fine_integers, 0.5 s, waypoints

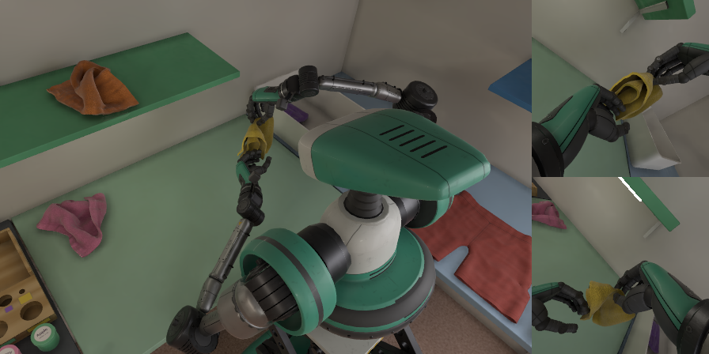R 522 -127 271, 12 5 -99, 93 33 13, 4, tips 16 41 123, 21 61 126, 4 58 125, -12 54 122, -28 55 109. L 467 -110 175, 22 -97 -7, -97 -23 1, 22, tips 15 -28 124, 21 -65 126, 4 -65 125, -13 -66 122, -27 -68 110. Base. Camera -160 515 1015, 48 -50 -72, -65 -76 9
52225,-12692,27076,17667,25097,1637,362,1606,4084,12283,2060,6054,12560,352,5838,12508,-1232,5365,12187,-2796,5501,10940,46693,-10996,17528,14348,-11239,13271,2191,1512,-2826,12405,2115,-6521,12556,372,-6513,12533,-1268,-6598,12178,-2721,-6784,10950,0,0,0

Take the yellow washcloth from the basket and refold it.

52165,-12719,27133,17654,25096,1650,0,1695,5738,11587,2041,4898,12136,404,5274,12236,-1232,5351,12184,-2788,5545,10942,46536,-12193,17426,17920,-7898,16625,2185,1525,-2821,12398,2116,-6451,12478,370,-6551,12543,-1272,-6634,12182,-2714,-6809,10948,-8,5,0
